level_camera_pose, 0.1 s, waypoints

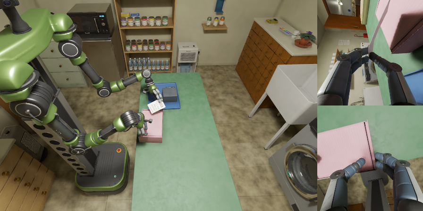R -96 893 586, 25 97 -1, -15 3 -99, 22, tips 0 -20 146, 12 18 146, -12 19 146. L -1 878 838, 48 24 -84, -11 97 21, 0, tips 0 5 145, 12 -8 146, -12 -8 146. Base. Camera 1870, -1 74 67, 100 1 0
R476723397525597499485503401022t500500500i500500500m500500500 L500720460548524416489597521000t500500500i500500500m500500500 B500500500

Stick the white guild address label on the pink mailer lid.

L494721433504526403499597526000t500490495i500508497m500507497
